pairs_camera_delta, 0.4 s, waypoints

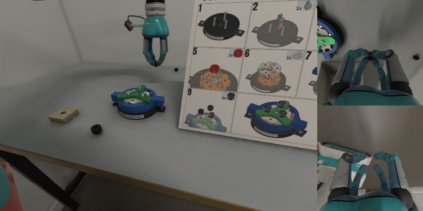R 209 758 -100, -1 83 56, -87 26 -41, 30, tips 0 -22 123, 21 0 123, 0 22 123, -21 0 123. L -9 -158 413, 0 82 57, -57 -47 68, 14, tips 0 14 123, 14 0 123, 0 -14 123, -13 0 123. Base. Head 34 34. Camera 1020, 0 -82 -57

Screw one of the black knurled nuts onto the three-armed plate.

R: position x=+0 y=+0 z=+0 rotation rx=-0.1 ry=+0.0 rz=+0.0 thumb thumb_x=+0 thumb_y=+0 thumb_z=+0 index index_x=+0 index_y=+0 index_z=+0 middle middle_x=+0 middle_y=+0 middle_z=+1 ring ring_x=+0 ring_y=+0 ring_z=+0 | L: position x=-37 y=+58 z=-80 rotation rx=-0.6 ry=-15.0 rz=-10.3 grip=-14 thumb thumb_x=+0 thumb_y=-12 thumb_z=-7 index index_x=-17 index_y=+0 index_z=-10 middle middle_x=+0 middle_y=+19 middle_z=-11 ring ring_x=+18 ring_y=+0 ring_z=-10 | head pan=-0.1 tilt=+0.0
